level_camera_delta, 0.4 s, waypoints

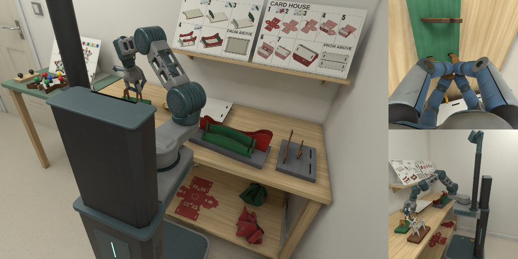R -290 568 1205, 9 91 40, 83 -29 47, 8, tips 0 -12 158, 13 0 157, 0 15 157, -15 0 157. Base. Camera 1487, 4 57 82, 100 -6 0

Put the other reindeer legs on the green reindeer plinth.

R503506502497503500492t499513493i484499490m497482490r520499488 B500500500
